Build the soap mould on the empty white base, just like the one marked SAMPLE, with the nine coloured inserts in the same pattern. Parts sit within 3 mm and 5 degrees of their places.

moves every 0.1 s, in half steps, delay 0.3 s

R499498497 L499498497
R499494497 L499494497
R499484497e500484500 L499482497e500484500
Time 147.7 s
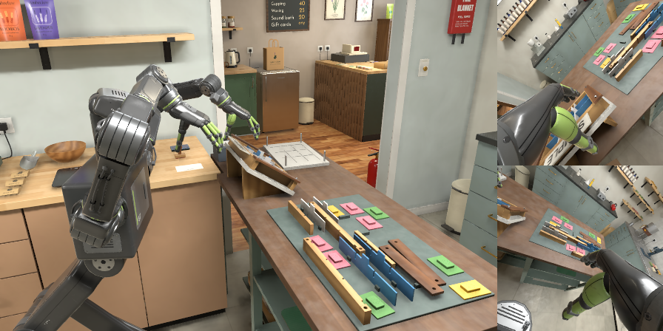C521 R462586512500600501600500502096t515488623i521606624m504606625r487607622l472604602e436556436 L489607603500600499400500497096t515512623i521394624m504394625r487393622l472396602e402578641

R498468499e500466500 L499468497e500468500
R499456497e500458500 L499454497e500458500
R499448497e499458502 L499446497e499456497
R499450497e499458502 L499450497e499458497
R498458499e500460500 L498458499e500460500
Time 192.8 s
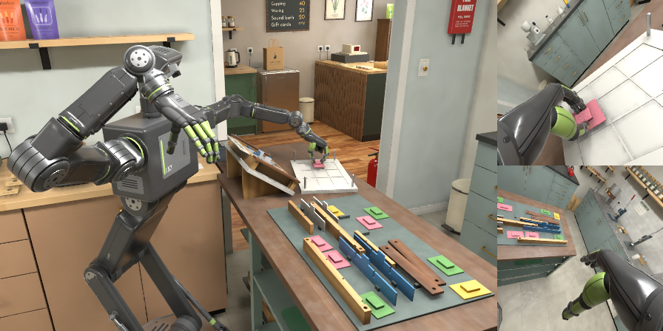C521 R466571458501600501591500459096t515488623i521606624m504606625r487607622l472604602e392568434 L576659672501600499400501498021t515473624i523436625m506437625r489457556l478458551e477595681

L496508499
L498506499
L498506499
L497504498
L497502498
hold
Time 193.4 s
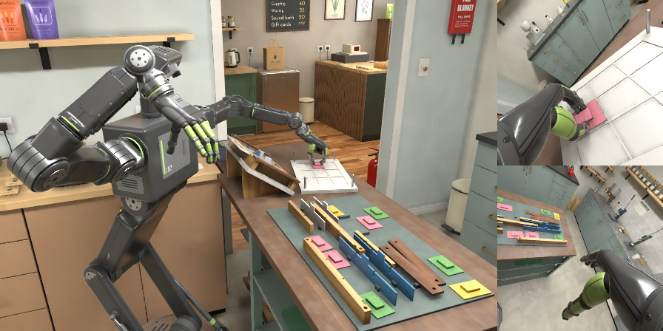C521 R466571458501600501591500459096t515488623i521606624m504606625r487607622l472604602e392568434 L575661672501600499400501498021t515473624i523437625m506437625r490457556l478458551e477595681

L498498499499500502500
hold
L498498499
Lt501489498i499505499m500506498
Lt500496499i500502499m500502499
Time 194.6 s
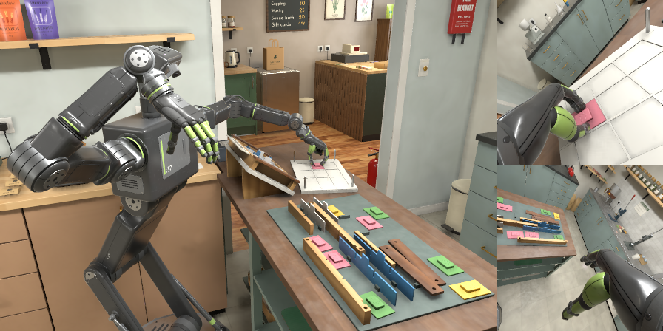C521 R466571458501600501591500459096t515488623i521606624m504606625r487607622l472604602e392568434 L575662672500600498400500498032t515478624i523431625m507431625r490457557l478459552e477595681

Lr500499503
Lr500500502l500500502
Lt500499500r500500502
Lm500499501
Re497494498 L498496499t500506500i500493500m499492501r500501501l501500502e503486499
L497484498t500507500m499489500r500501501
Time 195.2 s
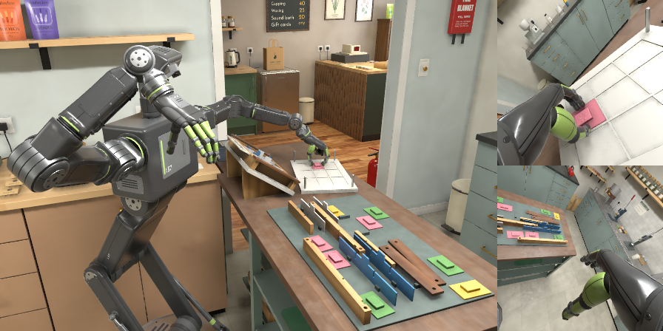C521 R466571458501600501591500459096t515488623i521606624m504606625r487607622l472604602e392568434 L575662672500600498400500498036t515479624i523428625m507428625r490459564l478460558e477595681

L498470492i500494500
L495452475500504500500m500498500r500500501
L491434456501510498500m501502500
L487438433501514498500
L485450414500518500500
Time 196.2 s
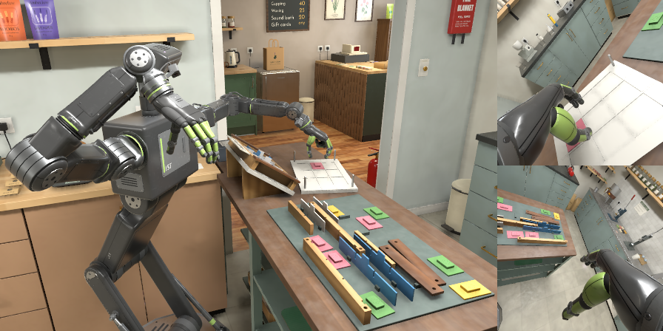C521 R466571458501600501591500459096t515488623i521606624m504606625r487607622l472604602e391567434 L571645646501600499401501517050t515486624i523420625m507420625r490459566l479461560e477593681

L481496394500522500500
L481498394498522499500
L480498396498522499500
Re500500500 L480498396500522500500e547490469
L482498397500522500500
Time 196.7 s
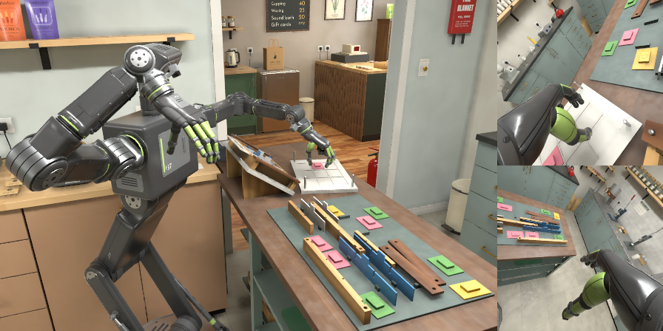C521 R466571458501600501591500459096t515488623i521606624m504606625r487607622l472604602e391567434 L566644617501600499407501537050t515486624i523420625m507420625r490459566l479461560e486592677

L483496395500522500500
L481498394500522500500
L480498396498522499500
L480498396498522499500
L480496396500520500500e552488436
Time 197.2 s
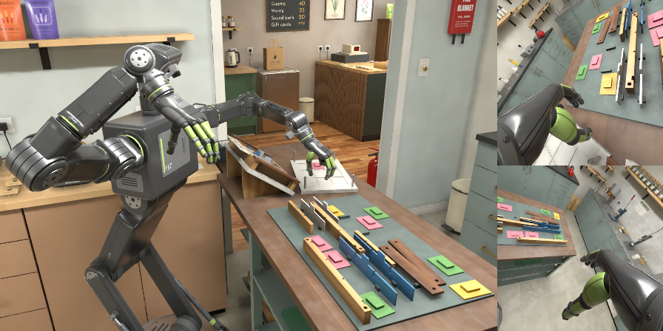C521 R466571458500600501591500459096t515488623i521606624m504606625r487607622l472604602e391567434 L562644588500600499417501555050t515486624i523420625m507420625r490459566l479461560e500590666

L482498397500520500500
L482496397498522499500
L480498396498522499500
L480500396500522500500
L482502397500522500500
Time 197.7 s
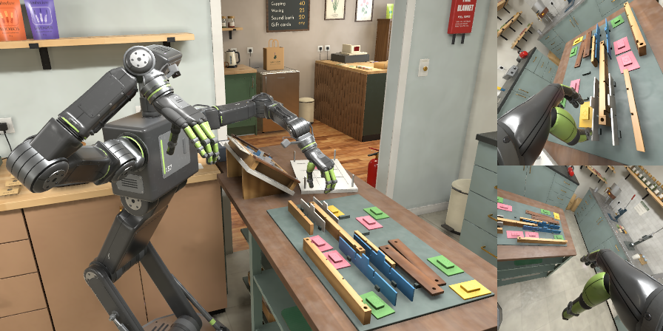C521 R466571458501600501591500459096t515488623i521606624m504606625r487607622l472604602e391567434 L557644560500600499430501571050t515486624i523420625m507420625r490459566l479461560e513589649

L481504399498522499500e530498415
L481508399498522499500
L483516400498520499500
L482528404498520499500
L485540421498518499500
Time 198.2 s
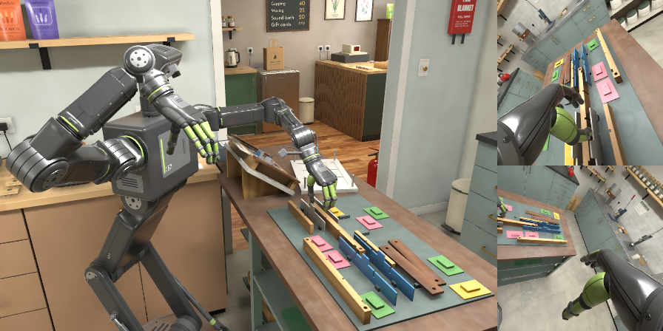C521 R466571457501600501591500459096t515488623i521606624m504606625r487607622l472604602e391567434 L553645531500600499446501584050t515486624i523420625m507420625r490459566l479461560e523589626

L488552442500512500500
L493546467498506499500
L496532488498504499500
L499516502
hold
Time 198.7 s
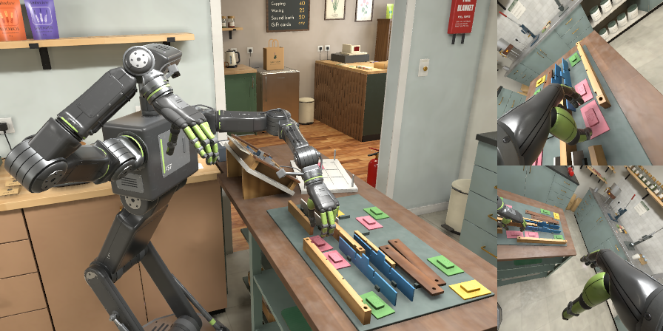C521 R466572457501600501591500459096t515488623i521606624m504606625r487607622l472604602e391567434 L549657511500600499458501591050t515486624i523420625m507420625r490459566l479461560e524597608

hold
hold
hold
hold
hold
L498498506e500496500
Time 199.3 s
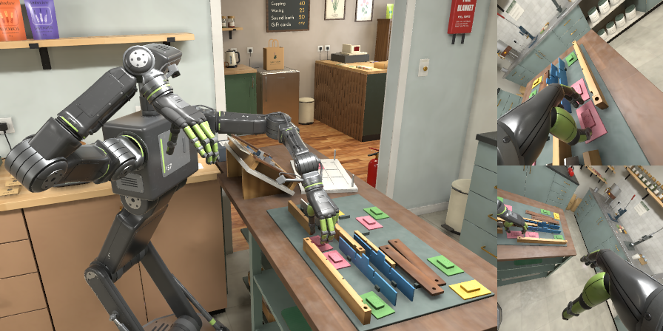C521 R466571457501600501591500459096t515488623i521606624m504606625r487607622l472604602e391567434 L549659510500600499459501591050t515486624i523420625m507420625r490459566l479461560e524598607

L500498507e499496504
Le500498500
hold
hold
hold
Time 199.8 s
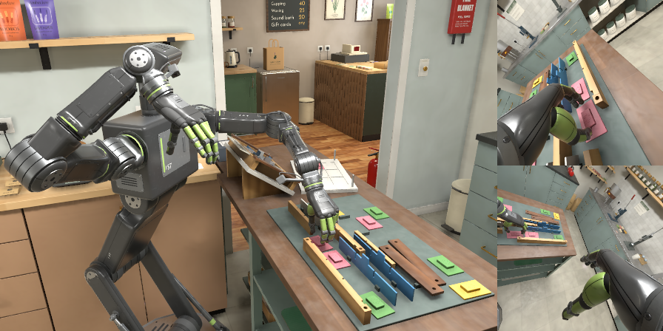C521 R466572457501600501591500459096t515488623i521606624m504606625r487607622l472604602e391567434 L549659511500600499459501591050t515486624i523420625m507420625r490459566l479461560e524597608

L498502503
L499506502
L501510503
L501510503
L499508502
L499508502
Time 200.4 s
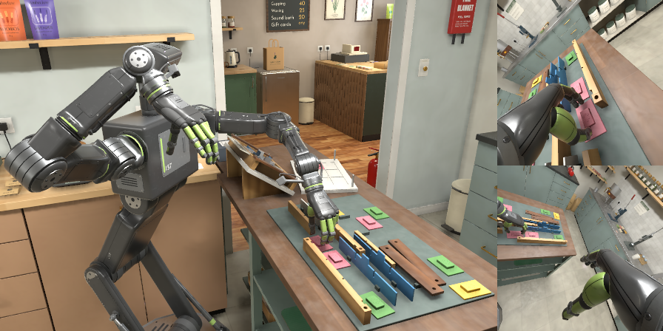C521 R466571457501600501591500459096t515488623i521606624m504606625r487607622l472604602e391567434 L550661511500600499459501591050t515486624i523420625m507420625r490459566l479461560e524598607

L498510503
L498510503
L498508503
L498498503
hold
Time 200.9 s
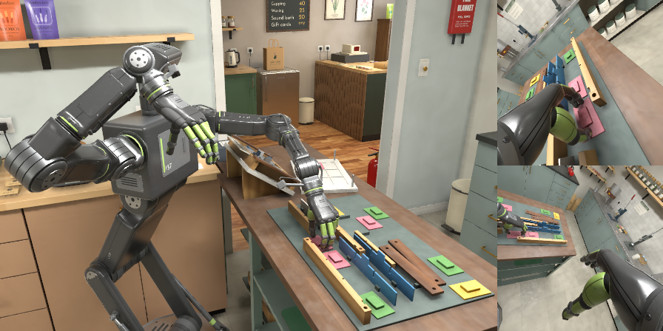C521 R466571457501600501591500459096t515488623i521606624m504606625r487607622l472604602e391567434 L550664511500600499459501591051t515486624i523420625m507420625r490459566l479461560e524600607

L501498503
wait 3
Lt500498500i500502500m500502500
Lt500495500i500505500m500505500
hold
Lt500495500i500505500m500505500
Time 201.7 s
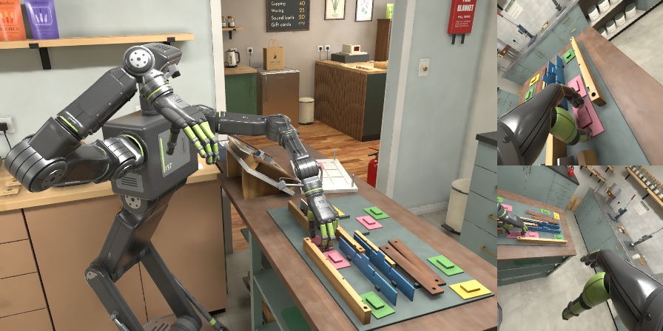C521 R466571457501600501591500459096t515488623i521606624m504606625r487607622l472604602e391567434 L550663511500600499459501591049t515485624i523422625m507421625r490459566l479461560e524600607

Lt500496500i500505500m500505500
Lt500496500i500505500m500505500
Lt500496500i500502500m500505500
Lm500501499r500500499
Lt500490498i500504499m500503498r500500497l500500498
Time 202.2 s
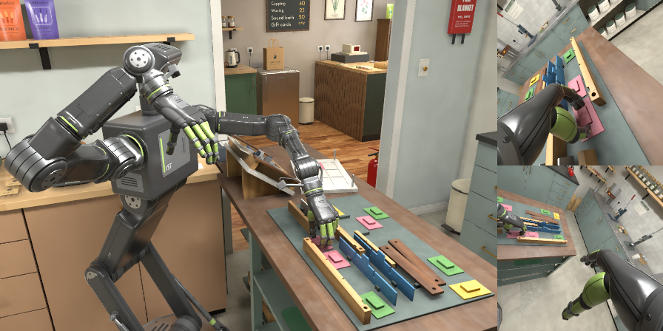C521 R466571457501600501591500459096t515488623i521606624m504606625r487607622l472604602e391567434 L550663511500600499459501591037t515481625i524428626m507429626r490459566l479461560e524600607

Lt501485497i499506499m499506498
Lt501486497r500500497l501500497
L499492502t501486497i499508498m500508498r500500497
L499484502m500508498l501499498
L499472502r500500497l500500498
L498462503
L498462503r500499497l500500498
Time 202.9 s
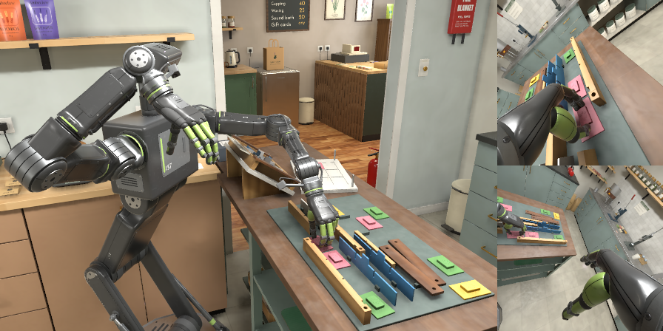C521 R466571457501600501591500459096t515488623i521606624m504606625r487607622l472604602e391567434 L550663511500600499459501591035t515479624i523429625m506429625r490460562l479460556e524599607

L501472503
L499484502t501485497r500499498l500499498
L499492502
Lr500499498l500499498
hold
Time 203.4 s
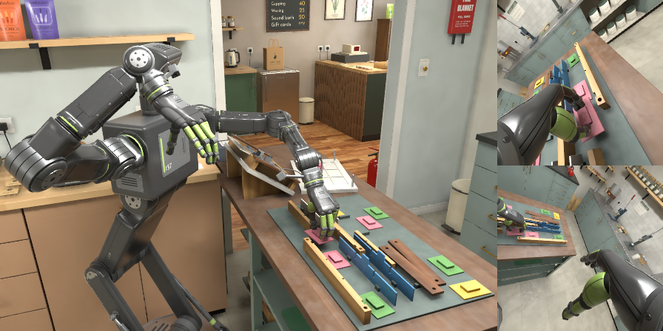C521 R466571457501600501591500459096t515488623i521606624m504606625r487607622l472604602e391567434 L550655511500600499459501591035t515479624i523429625m506429625r490459558l479460553e524596608

hold
L500486507
L502474516
L508464542500504500500
L512460568500506500500
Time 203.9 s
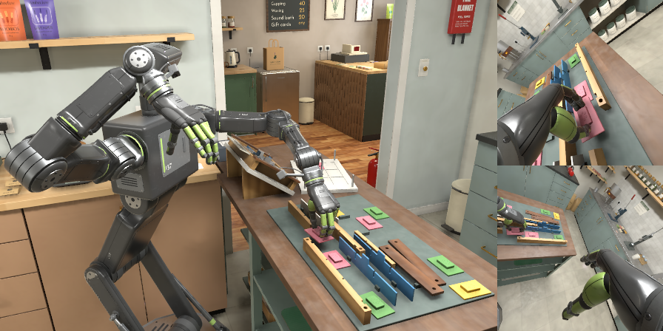C521 R466571457501600501591500459096t515488623i521606624m504606625r487607622l472604602e391567434 L550654511500600499459501591035t515479624i523429625m506429625r490458556l478459551e525596608

L520468590500508500500e494486575
L522478601500510500500e489492579
L522486604499510502500e483502580
L522492604499510502500e480502578
L522494604502510501500e475506570
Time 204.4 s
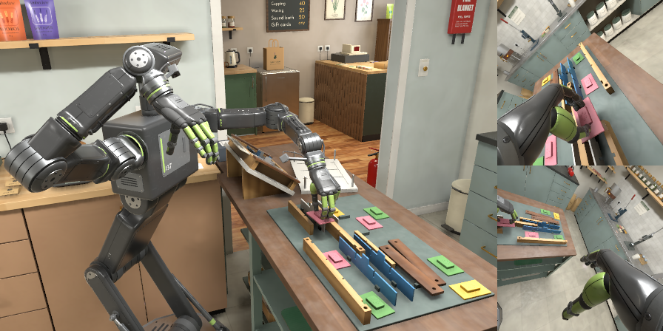C521 R466571458501600501591500459096t515488623i521606624m504606625r487607622l472604602e391567434 L555645533500600499466501594035t515479624i523429625m506429625r490458556l478459551e523592625

L522494604502510501500e474510564
L522498604500510500500e471510562
L522502604500510500500e469508558
L521498603500510500500e472502549
L521498603502510501500
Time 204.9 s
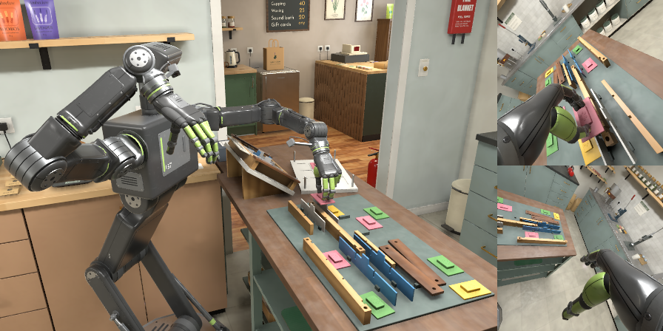C521 R466572457501600501591500459096t515488623i521606624m504606625r487607622l472604602e391567434 L561645558500600498474501596035t515479624i523429625m506429625r490458556l478459551e515594646

L521498603502510501500
L524496602500510500500
L522500604500510500500
L521502603500510500500
L522504601501510498500
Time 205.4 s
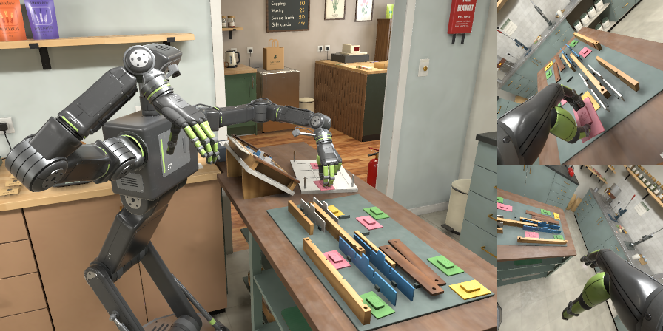C521 R466571458501600501591500459096t515488623i521606624m504606625r487607622l472604602e391567434 L567644586500600498483502598035t515479624i523429625m506429625r490458556l478459551e507595658

L520508600503510499500e496496507
L519516599502510501500
L521524595500510500500
L516542580500508500500
L511550560502506501500
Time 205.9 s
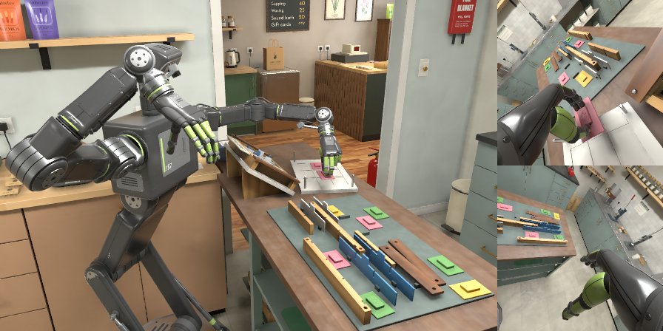C521 R466571458501600501591500459096t515488623i521606624m504606625r487607622l472604602e391567434 L573647614500600498492502600035t515479624i523429625m506429625r490458556l478459551e504596662

L506544535
L501530513501502498500
L498514503
L497502501
hold
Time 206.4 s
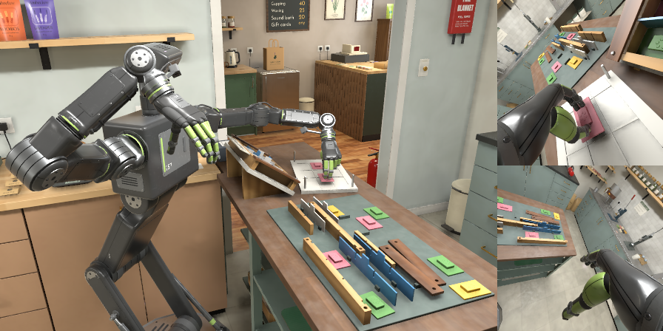C521 R466571458500600501591500459096t515488623i521606624m504606625r487607622l472604602e391567434 L577659628500600498497502600035t515479624i523429625m506429625r490458556l478459551e507601658

hold
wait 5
L497496498
L495496497
hold
hold
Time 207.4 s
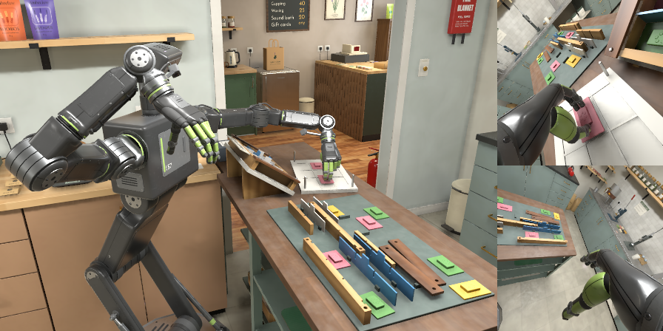C521 R466571458501600501591500459096t515488623i521606624m504606625r487607622l472604602e391567434 L577659628500600498497502600035t515479624i523429625m506429625r490458556l478459551e507601658

hold
L497498498
L495500497500498500500
L495504497
L496506499
L498506499
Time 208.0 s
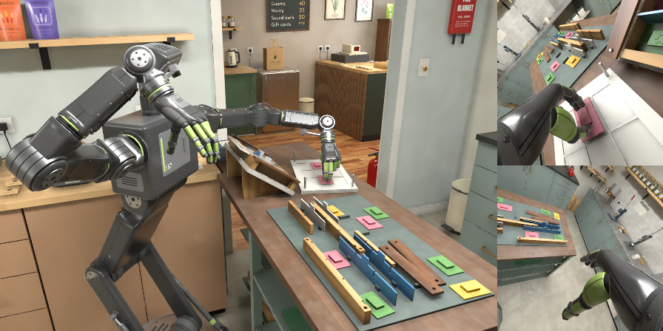C521 R466571458500600501591500459096t515488623i521606624m504606625r487607622l472604602e391567434 L576660628500600498496502600035t515479624i523429625m506429625r490458556l478459551e506601659

L498504499
L497502501
L497500501
hold
hold
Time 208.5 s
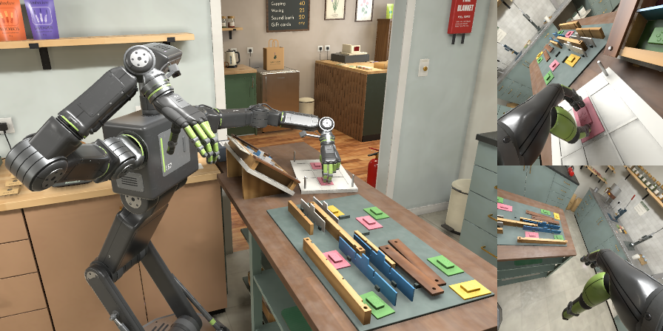C521 R466571458501600501591500459096t515488623i521606624m504606625r487607622l472604602e391567434 L576661628500600498496502600035t515480624i523429625m506429625r490458556l478459551e506601659

Lt501489498i500505499m500505498r500499500
Lt500496500i500502500m500502500
Lt500501500i500499500m500499500r500501500
Lt500503500i500497500m500497500r500501500
Lt500505500i500495500m500495500
Lt500506500i500493500m500492500r500500503l500500503
Lt500506500m500494500r500501503l500501503
Lm500497500r500501507l501502506
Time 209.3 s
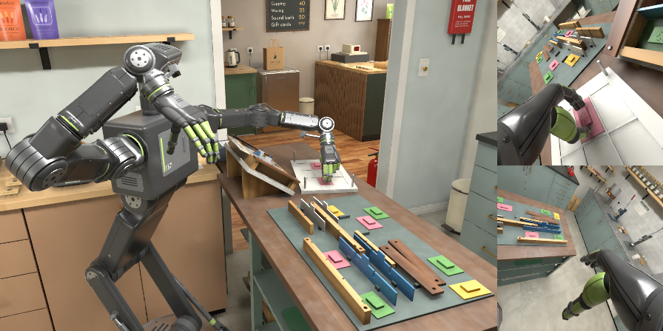C521 R466571458501600501591500459096t515488623i521606624m504606625r487607622l472604602e391567434 L576662628500600498496502600040t515482624i524427625m506427625r490458556l478459551e506602659

hold
Lt500499500l500500503
Lr500500502l500500502
Lr500500502
hold
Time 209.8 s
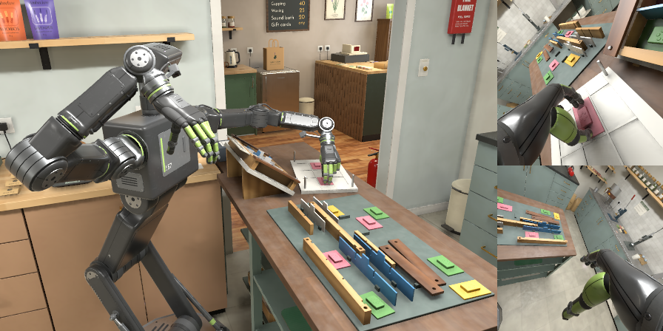C521 R466571458501600501591500459096t515488623i521606624m504606625r487607622l472604602e391567434 L576662628500600498496502600053t515488624i524421625m507420625r490459564l479461558e506602659

L498496499i500499500m500499500l500500501
L498486496
L497474486500498500500
L494466462500494500500
L492464437500492500500
L491468415500488500500e502484501
L490478402500486500500e502486497
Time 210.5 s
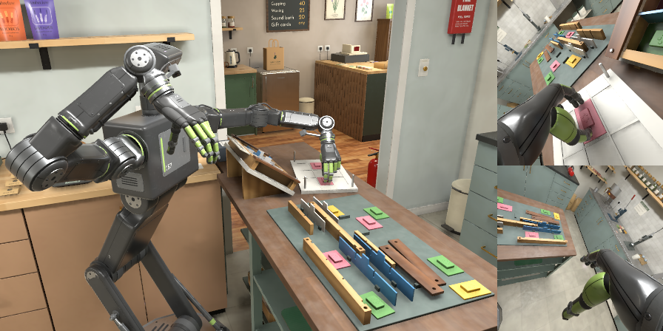C521 R466571458500600501591500459096t515488623i521606624m504606625r487607622l472604602e391567434 L576658625500600499495501600052t515487624i524420625m507420625r490459565l478461560e505600660

L491488398500486500500e511490488
L489494397500486500500e515500481
L488496399500484500500e517500478
L490498400498484499500
L490502400498486499500
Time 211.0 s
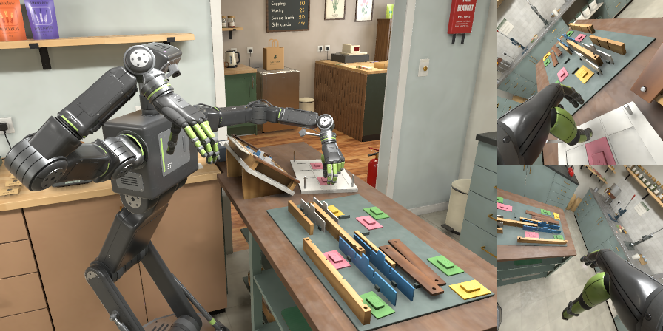C521 R466571458500600501591500459096t515488623i521606624m504606625r487607622l472604602e391567434 L574653601499600499483501599052t515487624i524420625m507419625r490459565l478461560e507597658

L490506400500486500500
L490512407500486500500
L491518420499488497500e522500459
L492520447498492499500e514502471
L495518475500496500500e510502481
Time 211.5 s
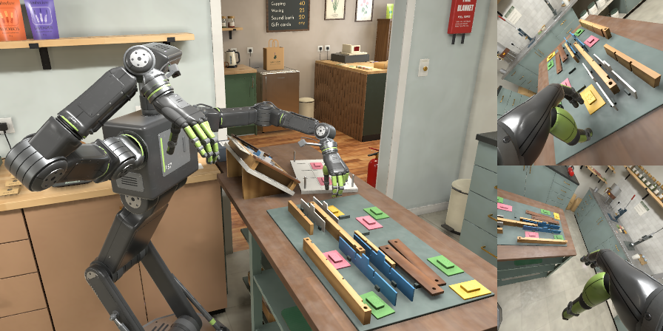C521 R466571458501600501591500459096t515488623i521606624m504606625r487607622l472604602e391567434 L572654573499600499470500595052t515487624i524420625m507419625r490459565l478461560e514598648

L497512493e502506494
Le502502497
hold
hold
hold
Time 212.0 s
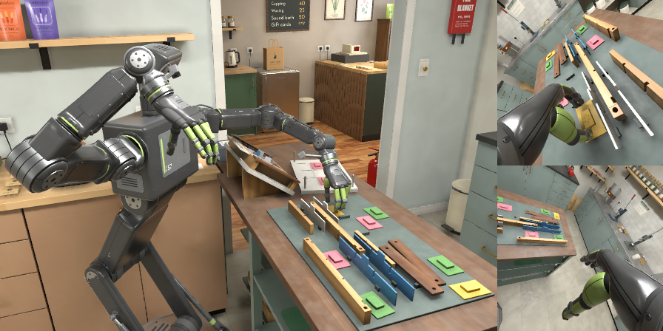C521 R466571458501600501591500459096t515488623i521606624m504606625r487607622l472604602e391567434 L571659563499600499465500594052t515487624i524420625m507419625r490459565l478461560e516598643

hold
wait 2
L498500503
hold
hold
L499498502
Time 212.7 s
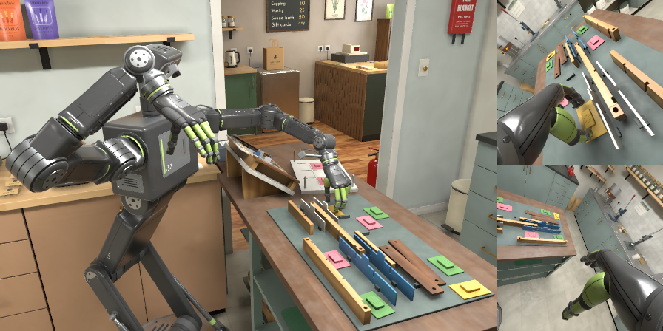C521 R466571458501600501591500459096t515488623i521606624m504606625r487607622l472604602e391567434 L571659563499600499465500594052t515487624i524420625m507419625r490459565l478461560e516598643

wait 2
L499500502
L498504499
L498508499
L498510499
L497510501
L497508501
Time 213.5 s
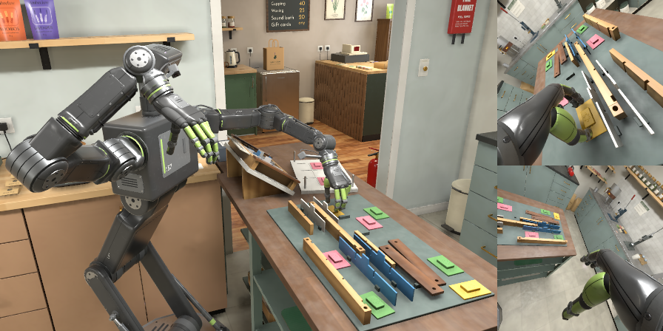C521 R466571458501600501591500459096t515488623i521606624m504606625r487607622l472604602e391567434 L571660563499600499465500594052t515487624i524420625m507419625r490459565l478461560e517599643

L499508502
L499508502
L497506501
L497506501
L499498502
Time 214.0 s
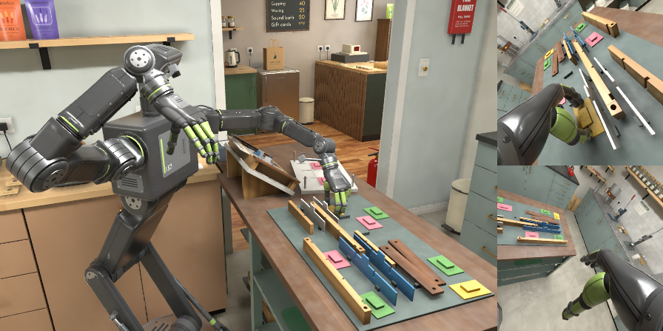C521 R466571458501600501591500459096t515488623i521606624m504606625r487607622l472604602e391567434 L571663563499600499465500594052t515487624i524420625m507419625r490459565l478461560e517600642

hold
hold
L497498501
hold
hold
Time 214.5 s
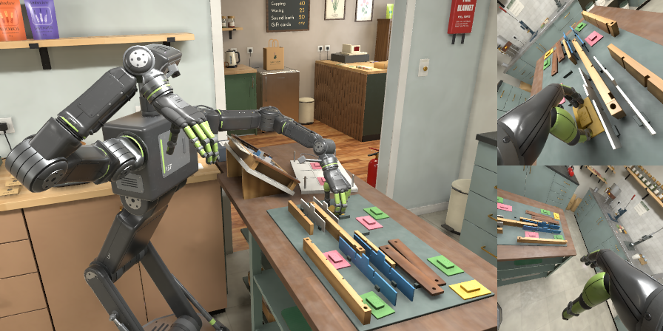C521 R466571458501600501591500459096t515488623i521606624m504606625r487607622l472604602e391567434 L571663563499600499465500594052t515487624i524420625m507420625r490459565l478461560e517601642

Lt500496500i500503500m500503500
Lt500495500i500505500m500505500
Lt500495500m500505500
Lt500496500i500505500m500505500
Lt500496500i500505500m500505500
Lt500496500m500505500
Lt500499500i500504500m500505500
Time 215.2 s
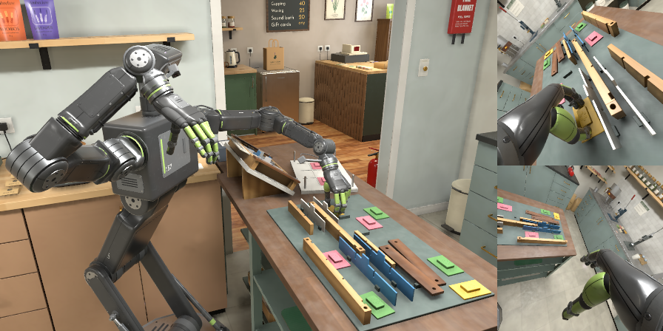C521 R466571458501600501591500459096t515488623i521606624m504606625r487607622l472604602e391567434 L571663563499600499465500594043t515482624i524425625m506424625r490459565l478461560e517600642

Lt500498500i500501500m500501500
Lt500491499i500503500m500502499r500500499l501500499
Lt501485497i499505499m500504498r500500497l501500497
Lt501485497m500506498
L497492501t501485497i499508498m499508498r500500497l501500497
L497484501i499509498m499509498r499500497
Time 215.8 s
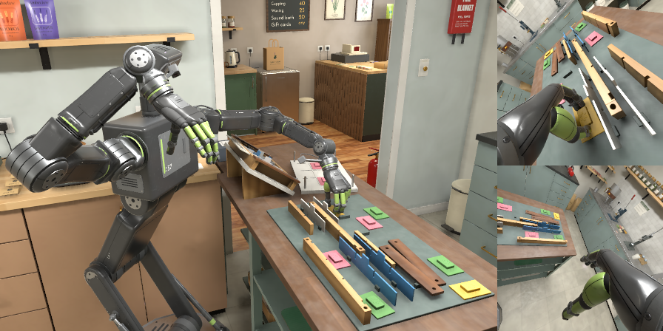C521 R466571458501600501591500459096t515488623i521606624m504606625r487607622l472604602e391567434 L571663563499600499465500594036t515479625i524428626m507428625r491459564l479461558e517600642

L500470500l500500498
L499460502t501485497m500508498r500500497l500500498
L499464502
L499474502r500499497l500499498
L497484501
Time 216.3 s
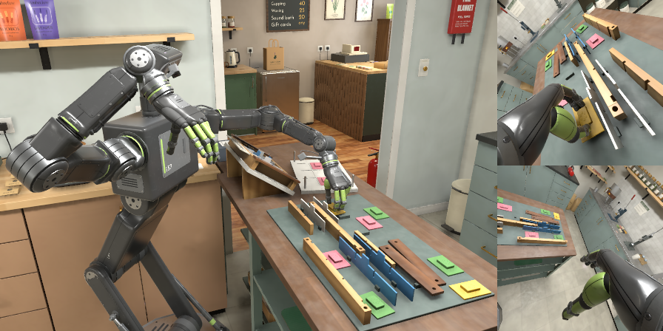C521 R466571458501600501591500459096t515488623i521606624m504606625r487607622l472604602e391567434 L571658563499600499465500594035t515479624i523429625m506429625r490460560l479461554e516599643

L497492501
Lr500499499l500499499
hold
hold
L499484502r499499499l500499499
L499466502
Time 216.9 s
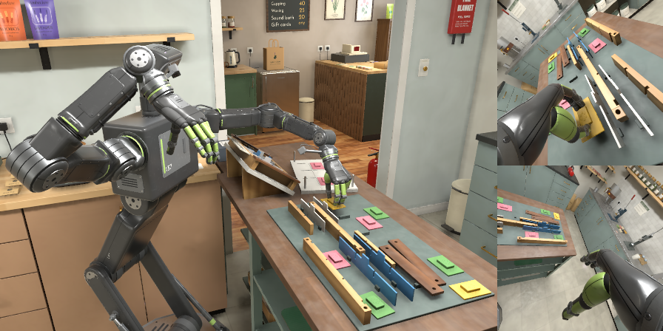C521 R466571458501600501591500459096t515488623i521606624m504606625r487607622l472604602e391567434 L571655563499600499465500594035t515479624i523429625m506429625r490458557l478459552e516597644

L497440508
L495424518500502500500
Re500500500 L491428542500506500500e486472529
L488444569500510500500
L485468591499512502500
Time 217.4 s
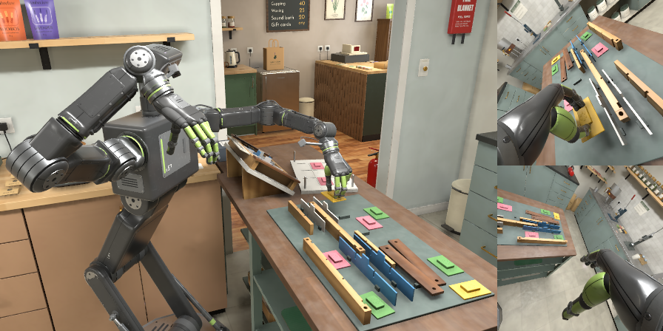C521 R466571457501600501591500459096t515488623i521606624m504606625r487607622l472604602e391567434 L570641566500600499466501594035t515479624i523429625m506429625r489457556l478458551e516594645

L484486604499516502500
L483496609500516500500
L483498609500516500500
L481500608502516501500
L481498608502516501500
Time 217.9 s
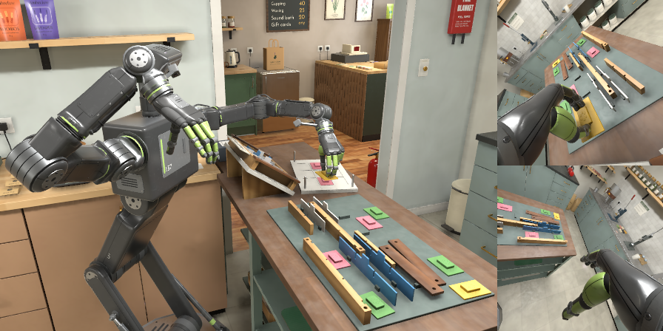C521 R466571458501600501591500459096t515488623i521606624m504606625r487607622l472604602e391567434 L567635589500600499477501597035t515479624i523429625m506429625r489457556l478458551e506592660

L481502605500516500500
L483512602500516500500
L485536584502512501500
L488560562502510501500
L493578536e497508505
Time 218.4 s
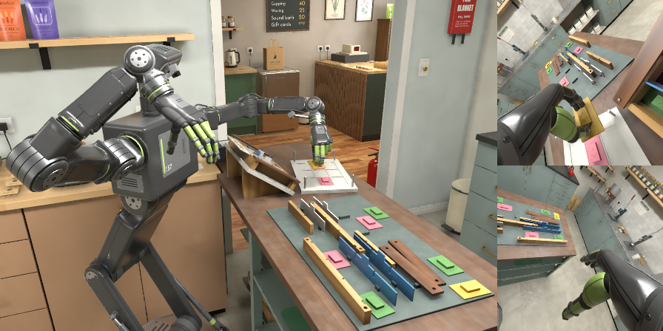C521 R466571458501600501591500459096t515488623i521606624m504606625r487607622l472604602e391567434 L563637618500600499492501600035t515479624i523429625m506429625r489457556l478458551e495594670

L496584517500502500500e501508498
L498564503
L496540499
L496516499
hold
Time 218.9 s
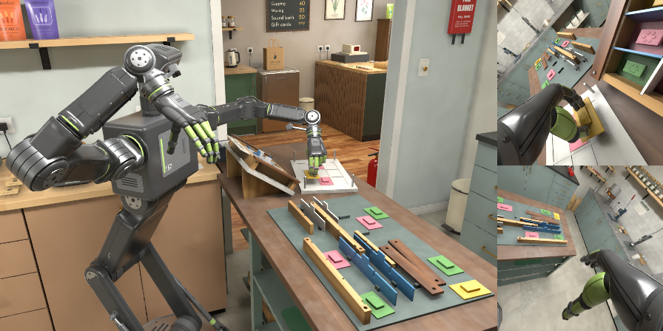C521 R466571458500600501591500459096t515488623i521606624m504606625r487607622l472604602e391567434 L561657628499600499497501600035t515479624i523429625m506429625r489457556l478458551e494596671

hold
L498498499
hold
hold
hold
hold
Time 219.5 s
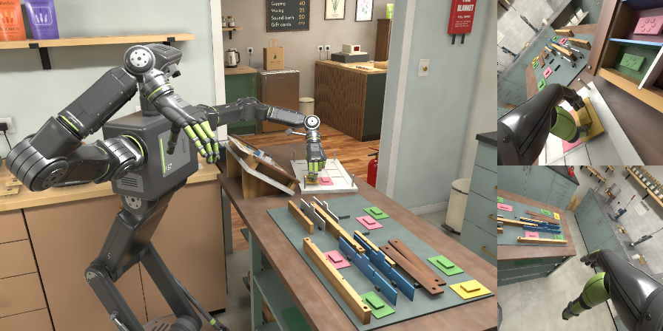C521 R466571458501600501591500459096t515488623i521606624m504606625r487607622l472604602e391567434 L561659628500600499497501600035t515479624i523429625m506429625r489457556l478458551e494597671

hold
hold
L497496498
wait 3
L498498499
L497502498
L495506497
L497506498
